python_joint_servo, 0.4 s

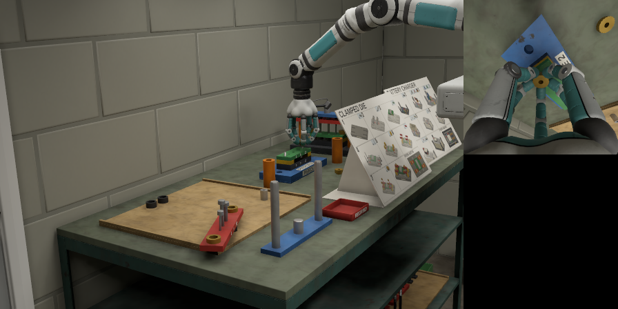R joints 15 72 52 0 56 -104, 744 -184 98, 0 0 -100, 3 100 0, 22, tips 0 -18 145, 17 -5 146, 12 16 146, -11 16 145, -18 -6 146. Torso joints 863. Base. Camera -247 1588 544, 58 -78 -23, -81 -58 -4
arm.servo_j([0.265, 1.256, 0.900, 0.003, 0.985, -1.808])
arm.gripper.move(0.022)
arm.move_thumb(0.000, -0.018, 0.145)
arm.move_index(0.017, -0.005, 0.146)
arm.move_middle(0.012, 0.016, 0.146)
arm.move_ring(-0.011, 0.016, 0.145)
arm.move_little(-0.018, -0.006, 0.146)
torso.move(0.863)
base.move(0.000, 0.000, 0.000)

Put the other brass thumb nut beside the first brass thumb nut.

arm.servo_j([0.270, 1.177, 0.977, 0.003, 0.988, -1.708])
arm.gripper.move(0.007)
arm.move_thumb(0.000, -0.008, 0.140)
arm.move_index(0.001, -0.002, 0.137)
arm.move_middle(0.001, 0.001, 0.136)
arm.move_ring(-0.003, 0.003, 0.137)
arm.move_little(-0.002, 0.003, 0.136)
